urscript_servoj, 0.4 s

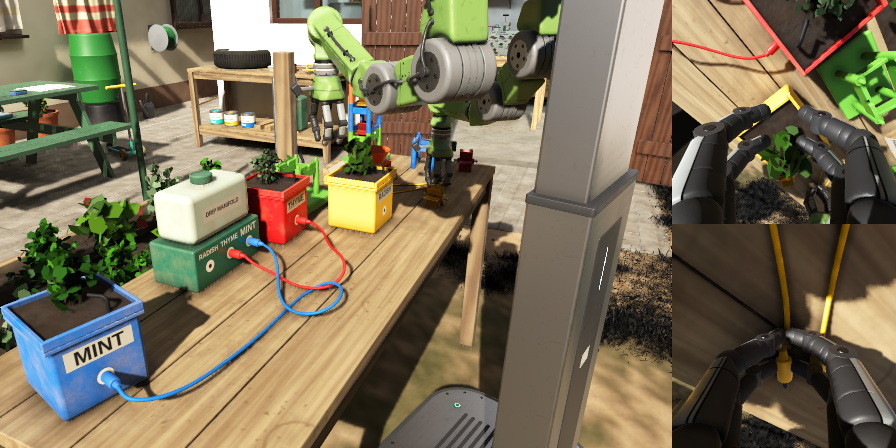R joints 33 -4 39 52 33 -104 35, 431 -424 19, 1 1 -100, 81 -59 1, 0, tips 18 -5 148, 18 9 148, -18 13 146, -18 -14 145. L joints -21 -9 71 53 117 153 -67, 481 35 244, 0 -2 -100, 91 -41 0, 27, tips 18 22 146, 18 -22 147, -18 -22 147, -18 22 147. Torso joints 786. Base. Camera -372 984 542, 61 -70 -38, -75 -66 -1
servoj([0.5834, -0.0765, 0.6788, 0.9063, 0.5837, -1.8134, 0.6130]) # right
rq_move(255) # right
set_thumb([0.018, -0.005, 0.148]) # right
set_index([0.018, 0.009, 0.148]) # right
set_middle([-0.018, 0.013, 0.146]) # right
set_ring([-0.018, -0.014, 0.145]) # right
servoj([-0.3732, -0.1646, 1.2446, 0.9289, 2.0376, 2.6749, -1.1714]) # left
rq_move(200) # left
set_thumb([0.018, 0.022, 0.146]) # left
set_index([0.018, -0.022, 0.147]) # left
set_middle([-0.018, -0.022, 0.147]) # left
set_ring([-0.018, 0.022, 0.147]) # left
set_torso([0.786])
set_base([0.000, 0.000, 0.0000])

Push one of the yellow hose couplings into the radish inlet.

servoj([0.5415, -0.1386, 0.7389, 1.0235, 0.6682, -1.9809, 0.5096]) # right
set_thumb([0.018, 0.024, 0.129]) # right
set_index([0.018, -0.030, 0.120]) # right
set_middle([-0.018, -0.022, 0.124]) # right
set_ring([-0.018, 0.020, 0.125]) # right
servoj([-0.3730, -0.1646, 1.2422, 0.9305, 2.0387, 2.6734, -1.1704]) # left
set_index([0.018, -0.021, 0.147]) # left
set_ring([-0.018, 0.021, 0.147]) # left
set_base([0.000, 0.000, -0.0002])
